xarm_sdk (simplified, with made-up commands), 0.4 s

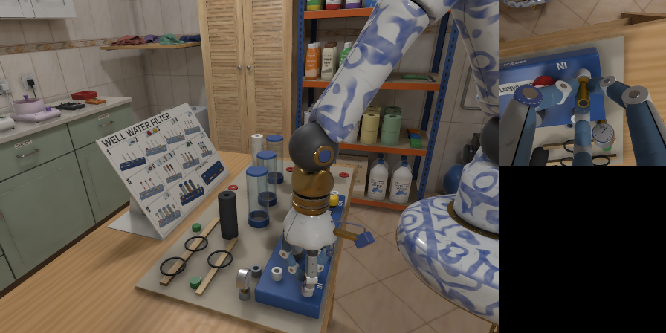R 387 234 886, 1 0 -100, 64 77 1, 9, tips 0 -13 147, 12 8 147, -8 5 146. Base. Camera 304 675 1308, 35 -84 -41, -93 -37 -4
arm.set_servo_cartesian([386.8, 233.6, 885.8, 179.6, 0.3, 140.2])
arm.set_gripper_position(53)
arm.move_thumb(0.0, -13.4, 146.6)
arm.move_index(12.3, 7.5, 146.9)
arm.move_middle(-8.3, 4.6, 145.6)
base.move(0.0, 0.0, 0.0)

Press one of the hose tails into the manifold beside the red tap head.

arm.set_servo_cartesian([386.6, 233.7, 887.3, 179.7, 0.2, 140.2])
arm.set_gripper_position(114)
arm.move_thumb(0.0, -19.7, 145.6)
arm.move_index(17.3, 10.5, 145.8)
arm.move_middle(-15.9, 9.6, 144.9)
base.move(0.1, 0.0, 0.0)
